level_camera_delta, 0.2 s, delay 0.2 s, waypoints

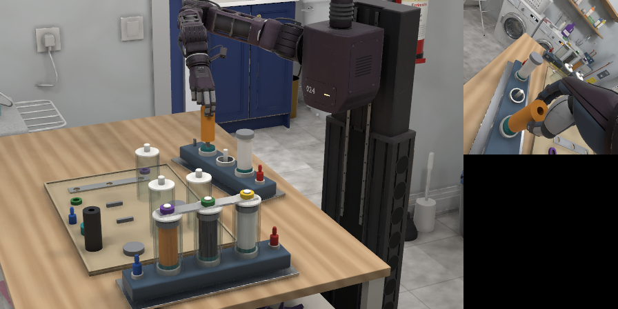R -59 679 1952, 2 100 -1, 22 -1 -98, 30, tips 12 16 104, 20 59 105, 5 59 105, -8 36 47, -18 35 43. Base. Camera 847, 0 38 92, 100 -1 0

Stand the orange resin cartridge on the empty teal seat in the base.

R500505500500500500486t502515497i499493498m500493497r500500500l500500500 B500500500
